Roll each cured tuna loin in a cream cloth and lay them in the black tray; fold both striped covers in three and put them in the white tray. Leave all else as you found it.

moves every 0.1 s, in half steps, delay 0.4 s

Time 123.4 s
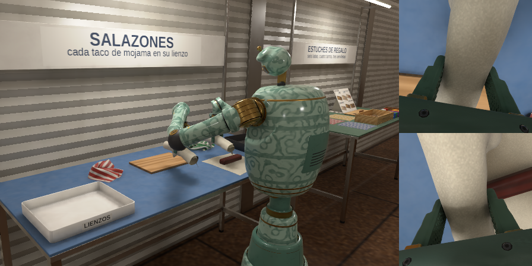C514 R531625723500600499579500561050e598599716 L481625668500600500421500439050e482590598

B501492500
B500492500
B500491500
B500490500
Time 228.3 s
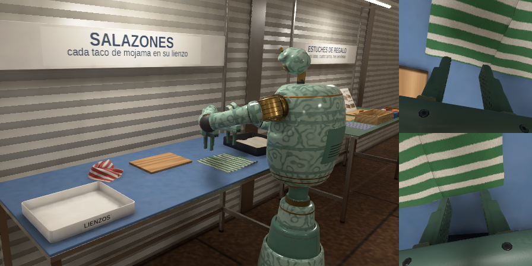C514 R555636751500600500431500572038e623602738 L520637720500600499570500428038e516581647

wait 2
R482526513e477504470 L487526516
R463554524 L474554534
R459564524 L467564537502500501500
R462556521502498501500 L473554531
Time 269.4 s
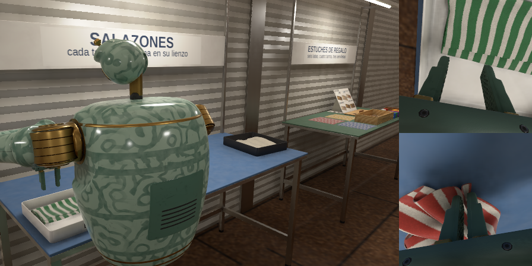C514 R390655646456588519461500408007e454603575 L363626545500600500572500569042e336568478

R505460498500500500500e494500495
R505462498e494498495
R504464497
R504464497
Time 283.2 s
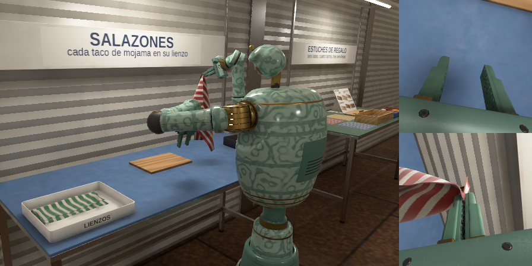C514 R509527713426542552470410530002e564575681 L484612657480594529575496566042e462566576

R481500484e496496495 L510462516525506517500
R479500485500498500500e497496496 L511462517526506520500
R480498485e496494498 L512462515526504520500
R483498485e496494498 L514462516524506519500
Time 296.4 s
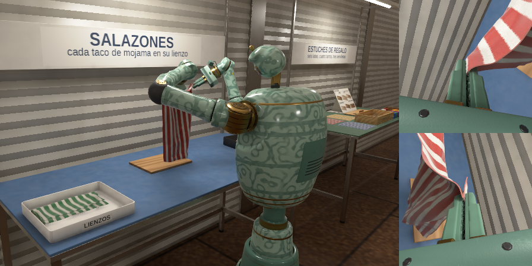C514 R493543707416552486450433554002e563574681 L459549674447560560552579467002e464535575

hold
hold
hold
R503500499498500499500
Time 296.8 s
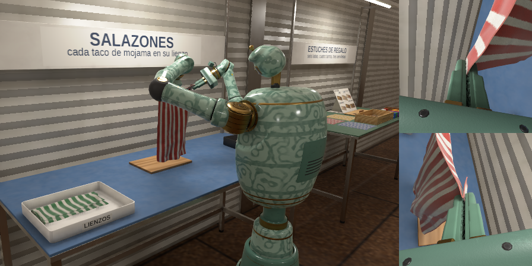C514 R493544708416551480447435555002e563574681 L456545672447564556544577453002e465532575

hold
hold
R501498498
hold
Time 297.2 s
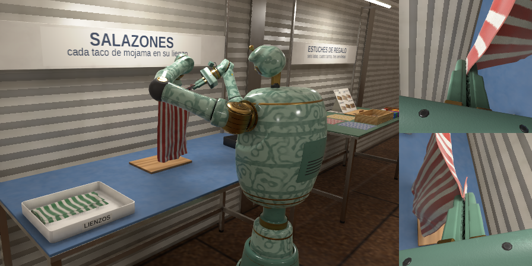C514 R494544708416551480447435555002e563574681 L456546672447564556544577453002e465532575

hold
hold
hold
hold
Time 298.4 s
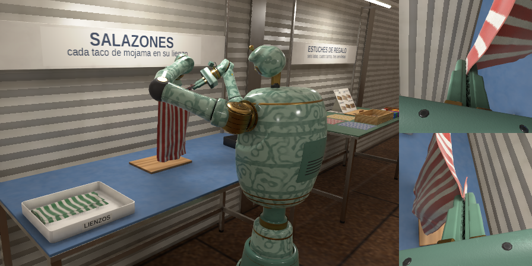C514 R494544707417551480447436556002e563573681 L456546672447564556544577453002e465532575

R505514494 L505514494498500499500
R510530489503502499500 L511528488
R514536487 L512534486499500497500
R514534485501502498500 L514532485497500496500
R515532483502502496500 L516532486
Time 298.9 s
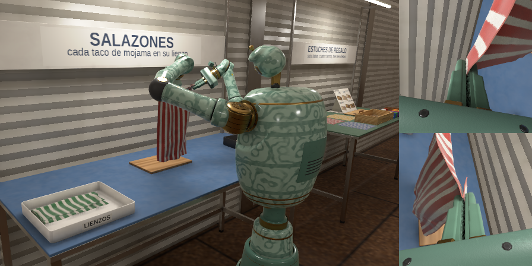C514 R494545707417551480447436555002e563575681 L456546672447564556544577453002e464533574

R515532483 L517532484496500498500
R515530483501500498500 L515528483496500495500
R518528482 L516526481496500495500
R519526481 L519526481496500495500
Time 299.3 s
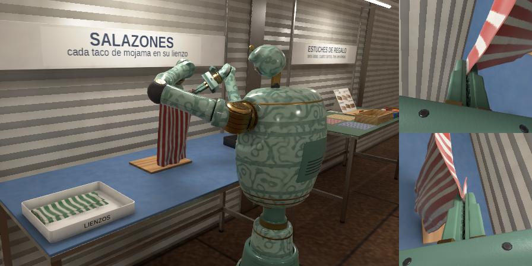C514 R496551705417552482448435556002e565581679 L458552669448566555545575453002e463535573

R520526479501500498500 L521526481494500495500
R520526479 L520526479494500495500
R520524479 L520526479494500495500
R521524477 L523524478494500495500
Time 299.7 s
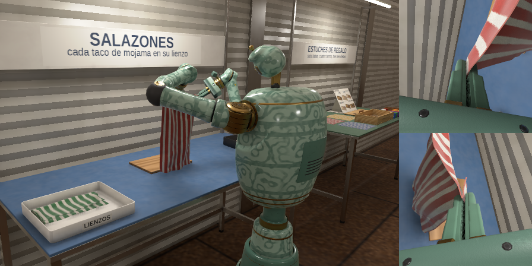C514 R499558701417553483447436555002e567589677 L462559666450568553547573451002e462537570

R521524477501500498500 L523524478494500495500
R524526476499500497500 L523524478494500495500
R524526476497500496500 L524526476494500495500
R524524476 L524524476494500495500
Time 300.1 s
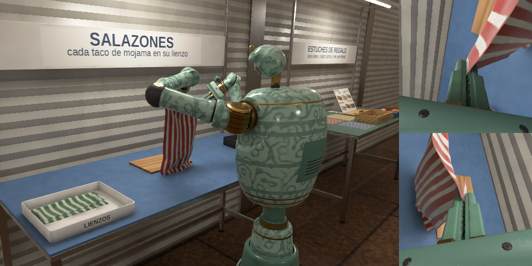C514 R503564697417554484447436555002e570596674 L466565661452572550550569448002e462537568

R524524474497500496500e524528497 L524524474493500492500
R525524473e524528497 L527526473493500492500
R525526473496500498500e524528492 L527524473492500494500e502492492
R525526473495498497500e523526490 L524524474492500494500
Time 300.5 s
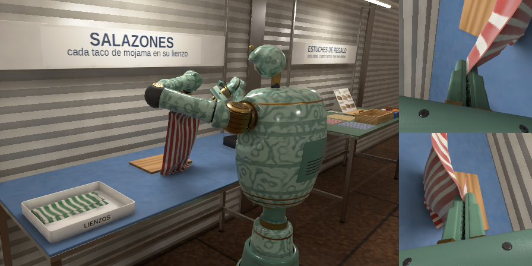C514 R508570692418555484447437556002e573603672 L471570656455576547552565445002e461538567

R527524473497498496500 L525524473492500494500
R527524473497500496500 L527526473493500492500
R525526473497500496500 L527526473493500492500
R526526471496500495500 L528528472492500494500
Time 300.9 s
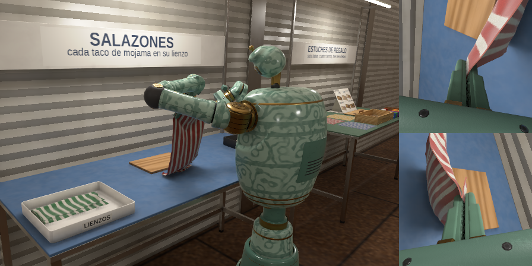C514 R513575687419556483446438557002e578609670 L476576651459580543555560442002e461537565

R528526472496500495500 L528526472492500494500
R529528470496498495500 L529526470491500491500
R530528468494498495500 L529528470491500491500
R530528468494500495500 L529528470491500491500
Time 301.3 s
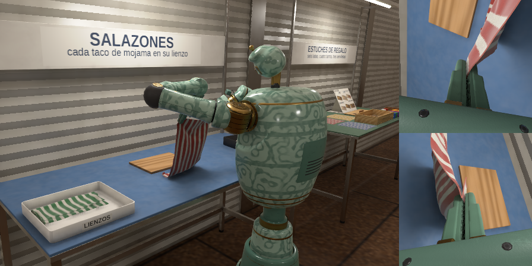C514 R519581681420557482444441558002e583615667 L481581645463584539558554439002e461537563

R529528470494500495500 L531528471491500491500
R528528472494498495500 L531528471491500491500
R528528472496498494500 L528530472491500491500
R528528472495500493500 L527528473491500491500
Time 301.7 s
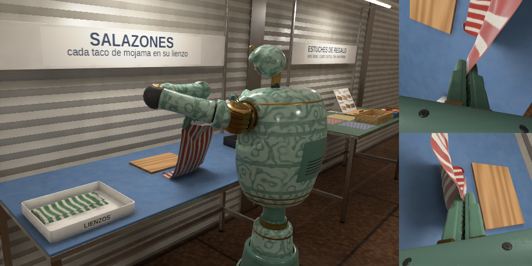C514 R525587674422559479442445560002e589620663 L487587639468588534561547436002e461538562

R526528471492500494500 L527528473490500493500
R526528471492500494500 L528528472490500493500
R527528473495500493500 L528528472491500491500
R526528475495500493500 L524528474491500491500
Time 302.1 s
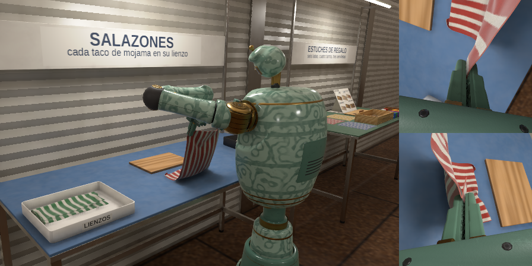C514 R531593668424561477440449562002e596625659 L494594632474592528564538433002e461539562

R524528476492498494500 L521528477491500491500
R519530481492498494500 L519530481491500491500
R514532485493500492500 L514532485493500492500
R510536489494502490500 L510534489494500495500
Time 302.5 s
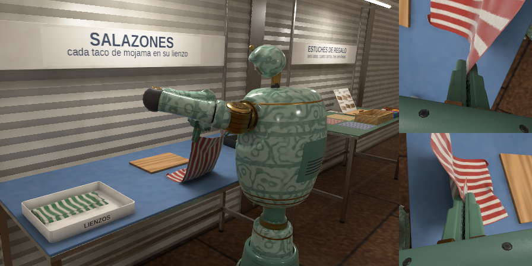C514 R537599662427563474438455565002e602629653 L499600626479595522566530431002e460541562

R506538492494502490500 L508536493494500495500
R505540494494500490500 L507540495494500495500
R506542496495500488500e520506483 L505542494496500495500
R506544496495502488500e521506481 L505544496496500495500
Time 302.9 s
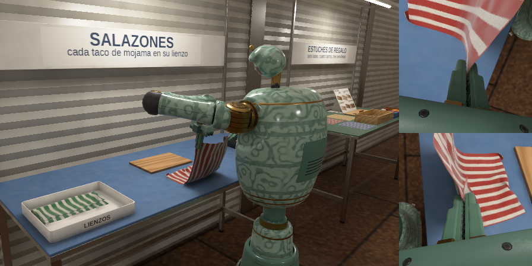C514 R541606658430565470436462567002e608631647 L503607622485598516568522430002e460544563

R505546496494502490500e521506481 L504544497496500495500
R505546496494500490500e520504483 L502548496496500495500
R504544497496500491500e515502483 L502546496496500495500
R503528499496502494500e509502487 L502528496
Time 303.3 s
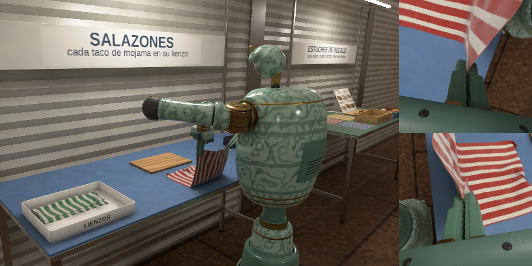C514 R542615657435569468434470569002e611632642 L505615621489599512568516429002e459550564

R501510498
hold
hold
hold
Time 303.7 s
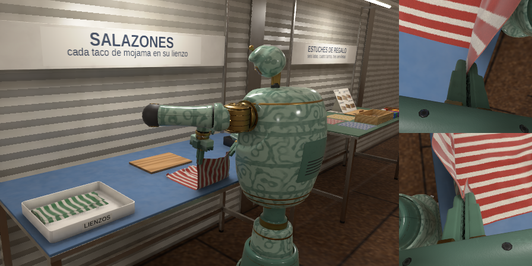C514 R543626656441572465432479571002e616633638 L505627620492599508569511428002e459558565

hold
hold
hold
R495470506504498506500 L495470506504500502500
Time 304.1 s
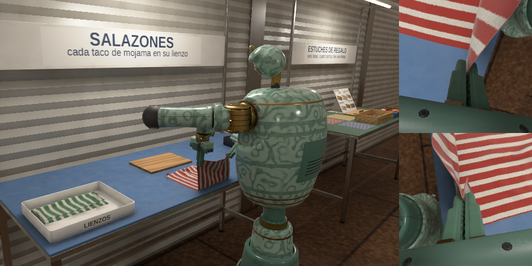C514 R543626656441573465433479571002e616633637 L505627620492599508569511428002e459558565

R489442512507498513500 L490442511508500506500
R487430516511498514500 L488430514509500509500
R485432517510498516500 L486432518507500508500
R482434518510500516500 L484436519507500508500
R479436519508500515500 L481438519509500509500
R478440520507498513500 L477440522511500510500
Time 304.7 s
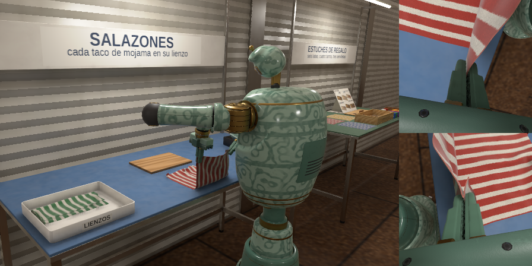C514 R542620657438571466433475570002e613633641 L504621621490599511569514429002e459554564

R476442526508500511500 L476442526511500513500
R471444530509500509500 L472444528513500514500
R469444534509500509500 L470444532514500512500
R467444535509500509500 L467444535512500511500
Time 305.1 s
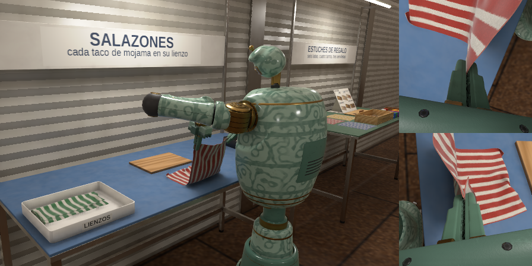C514 R538606661431566471436462567002e606630651 L500607625484597517567523430002e460545563

R466446536509500509500 L464446535511500513500
R465448538509502509500 L463448537513500514500
R462448539509502509500e462464530 L465448538513500514500
R463448537509500509500e464464526 L465448538513500514500
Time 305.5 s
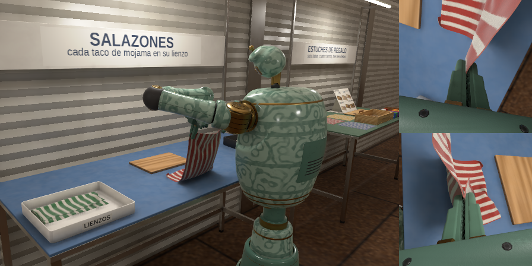C514 R531592668426562475439453564002e595623664 L494593632475593527564537433002e461538562

R465450538509500509500e465464520 L463452537513500514500
R466452536507500508500e466464518 L464452535512500511500
R467452535505502507500 L467452535511500510500
R467452535 L467452535509500509500
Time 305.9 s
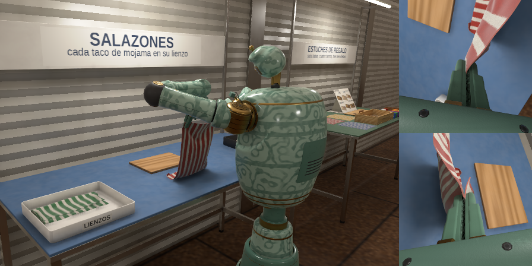C514 R524582675423560479441446561002e588617670 L487583640467588534561547436002e462535562

R467452537503500504500 L467452535509500509500
R467452537504500505500 L467452535509500509500
R466452536504500506500 L467452535509500509500
R466454536504500506500 L466452536509500509500
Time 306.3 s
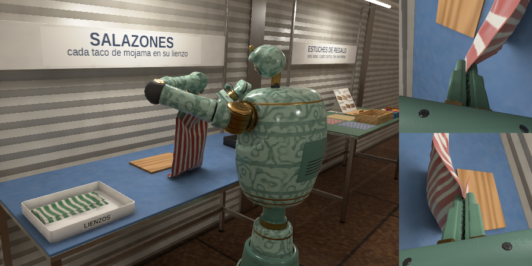C514 R516572683420557481444440558002e580608674 L479573648461582541557557441002e462533563

R467458537 L466456536509500509500
R467460537503502504500 L467462535509500509500
R467464535504502505500 L467464535511500510500
R467470533504500506500 L467468533512500508500
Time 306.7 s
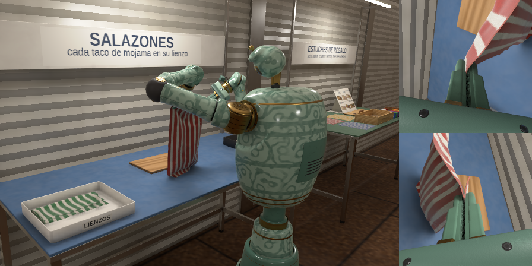C514 R509562691418555482446438556002e573597678 L471562656456577546553564444002e463532566

R467472533504500506500e485464503 L467472533510500507500
R468478535504502505500 L467478533507500508500
R470480536504502505500 L467480533505500507500
R471482535 L470482532504500505500
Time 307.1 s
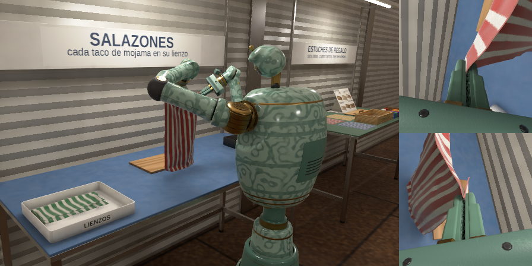C514 R501553699417553483447435555002e568587680 L464554664451571551549570449002e464531570

R469484534503502504500e479460489 L471482530504500505500
R470486532504502505500 L471484530506500505500
R470486532504502505500 L469484529
R472486533504502505500 L471486530504500505500
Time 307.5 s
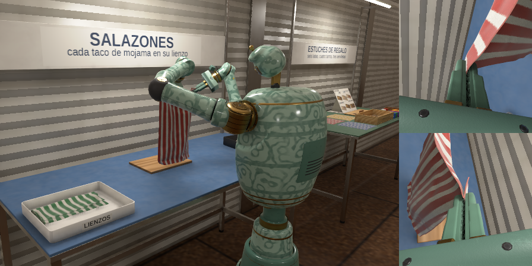C514 R494548707416551484449432553002e565579681 L457549671448566554545575452002e464532574

R472488533504502505500 L470486532504500505500
R472490533504502505500 L471488530506500505500
R473492531 L472490528
R473494531503500504500e499454502 L472492528504500505500
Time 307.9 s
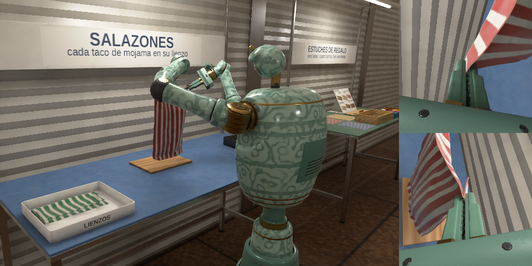C514 R487545714414550485451430551002e561570680 L450546678446563556544578454002e466533579

R476496530504502505500e496456498 L475494527504500505500
R485498517 L485496517
R495498504502502501500
R502500501 L501498498502500501500
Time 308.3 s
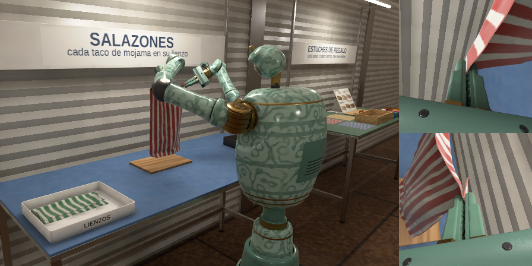C514 R481543721413548486452428550002e561561681 L443544685445560558541580457002e467535585

hold
R502500501
hold
hold
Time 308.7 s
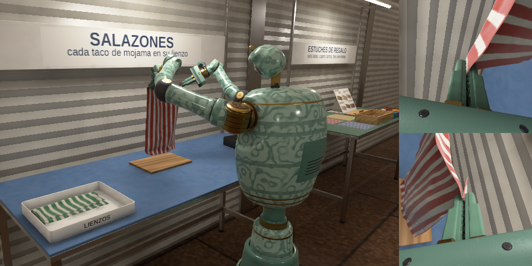C514 R477542725412547488454426548002e561555681 L439543689443558559540581458002e468535588

hold
R504516497 L504516497
R505534496 L505534496
R505540494 L505538494
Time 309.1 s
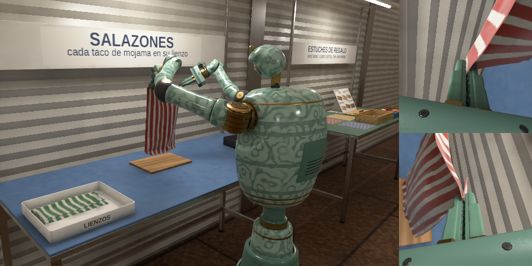C514 R477543725412547488454426549002e561555681 L439543689443558559540582459002e468535588

R507534490 L509534491
R514528485498500499500 L514528485498500499500
R522524480497500496500 L522524480496502498500
R528522472 L528520472497502496500
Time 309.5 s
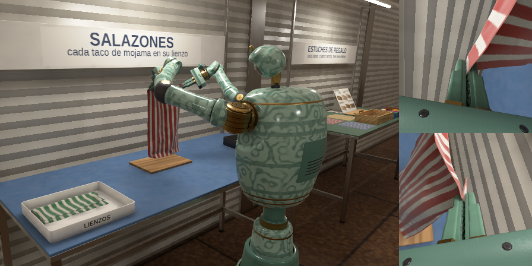C514 R478546724412546488454426549002e560559680 L440547689443557559540582459002e467537587

R532520465497498496500 L533520465497500496500
R534518459496498495500 L536518460496498495500
R537518458 L538518461496500495500
R539518459497500496500 L540518462496500495500
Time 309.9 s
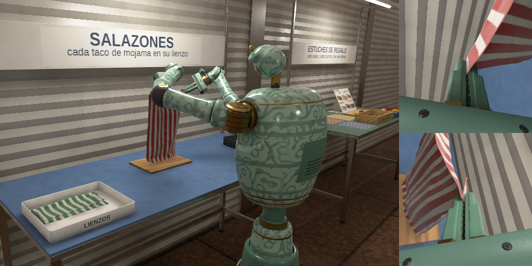C514 R480553722413547488453427550002e559567677 L443553686444558559540581458002e465540583

R539520459496500495500e514550494 L538520461494500495500
R537520458496498495500 L538520461494500495500
R539520459498500495500 L541520460494500495500
R538520461498500495500 L539518459494500495500
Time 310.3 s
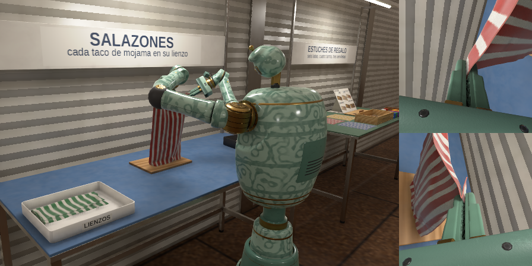C514 R488557714414549487452429551002e559578672 L450558678446561557542579456002e463541577

R538520461496500495500 L538520461494500495500
R534522464 L533522465492500494500
R533522467497498496500 L532522469491500491500
R529522470497498496500 L529522470493500492500
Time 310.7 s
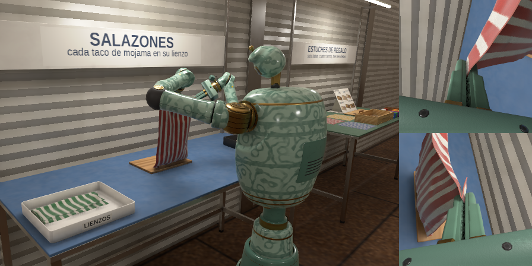C514 R496561705415551486450431553002e562588670 L458562669448565555545576453002e462540572

R529524470497498496500 L528524472493500492500
R528524472497500496500 L528524472492500494500
R528524472497500496500 L528524472490500493500
R528526472497498496500 L528524472491500491500
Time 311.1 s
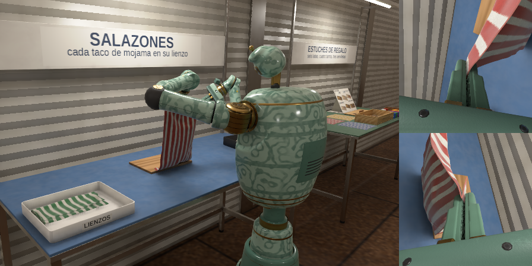C514 R503566697416552486449433554002e566597668 L465567662451570552548571449002e461540568

R529526470497498496500 L528526472493500492500
R530528468496500495500 L532530469491500491500
R531530466496500495500 L533530467489500490500
R533534467496498495500 L533532467489500490500
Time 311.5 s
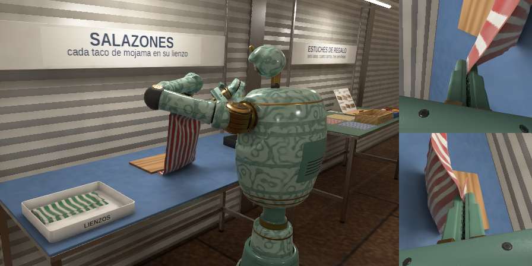C514 R509571691417554485448436556002e571604667 L471572655455576547552565445002e461539566

R533536467496498495500 L533534467489500490500
R533536465496500495500 L533536465489500490500
R532534465496500495500 L533536465489500490500
R531532466494498495500 L533534467489500490500
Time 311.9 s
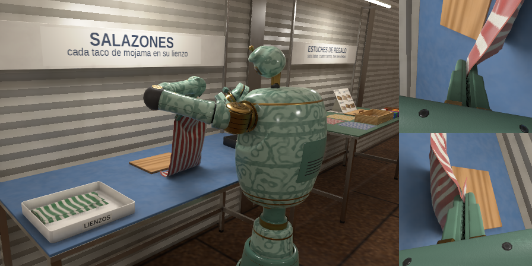C514 R515578685419556483446438557002e577611664 L478578649460581543556558441002e461539564

R532532469492498494500 L532532469489500490500
R532532469493500492500 L531532471491500491500
R530532468493500492500 L531532471491500491500
R530532468492500494500 L530530468491500491500
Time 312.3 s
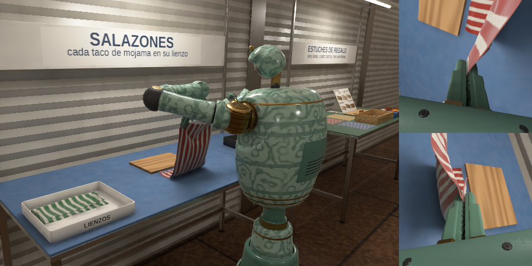C514 R522585677420557481444442559002e584618660 L485586641466587536560550437002e460540563

R529530470492498494500 L530530468489500490500
R530530468493498492500 L530530468489500490500
R531532466493500492500 L532532469489500490500
R533530467493500492500 L532532469489500490500
